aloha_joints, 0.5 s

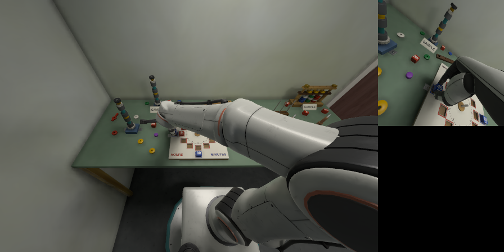R joints -39 -8 132 -53 40 60, 465 244 839, 0 0 -100, 100 0 0, 8, tips 21 46 177, 22 88 178, 10 64 90, -15 61 80, -31 59 72. Torso joints 348. Base. Head 0 50. Camera 17 157 1410, 64 0 -77, 0 -100 0
[-0.683, -0.148, 2.300, -0.917, 0.690, 1.043, 0.06, 0.021, 0.046, 0.177, 0.022, 0.088, 0.178, 0.010, 0.064, 0.090, -0.015, 0.061, 0.080, -0.031, 0.059, 0.072, 0.348, 0.000, 0.000, 0.000, -0.001, 0.873]

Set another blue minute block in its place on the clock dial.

[-0.678, -0.148, 2.302, -0.915, 0.684, 1.042, 0.00, 0.023, 0.062, 0.173, 0.024, 0.073, 0.174, 0.010, 0.064, 0.089, -0.015, 0.062, 0.079, -0.030, 0.059, 0.073, 0.348, 0.000, 0.000, 0.000, 0.002, 0.874]
